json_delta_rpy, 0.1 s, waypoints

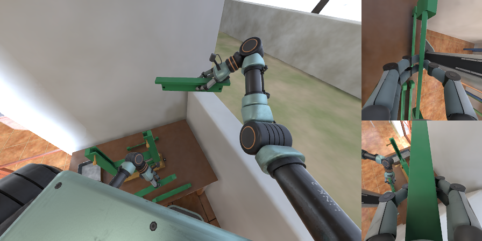R 619 87 648, -15 73 -66, 98 21 1, 14, tips 0 -15 145, 12 16 146, -12 16 146. L 255 204 180, -16 -51 -85, -67 -57 47, 2, tips 0 9 145, 12 -10 146, -12 -10 147. Base. Head 17 50. Camera 128 24 980, 61 19 -77, 29 -96 0

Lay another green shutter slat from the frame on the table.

{"right": {"position": {"x": -0.2, "y": 0.0, "z": 0.7}, "rotation": {"roll": 0.1, "pitch": 0.0, "yaw": 0.0}, "grip": 0.00, "thumb": {"thumb_x": 0.0, "thumb_y": 19.9, "thumb_z": -9.9}, "index": {"index_x": 0.0, "index_y": -18.6, "index_z": -8.6}, "middle": {"middle_x": 0.0, "middle_y": -14.9, "middle_z": -5.6}}, "left": {"position": {"x": 21.4, "y": -38.3, "z": -67.6}, "rotation": {"roll": 0.3, "pitch": 1.4, "yaw": -0.7}, "grip": 0.00, "thumb": {"thumb_x": 0.0, "thumb_y": -22.1, "thumb_z": -12.3}, "index": {"index_x": 0.0, "index_y": 16.5, "index_z": -8.0}, "middle": {"middle_x": 0.0, "middle_y": 17.2, "middle_z": -8.6}}, "base": {"forward": -0.3, "left": -0.9, "turn_left": 0.0}, "head": {"pan": -0.9, "tilt": 0.1}}
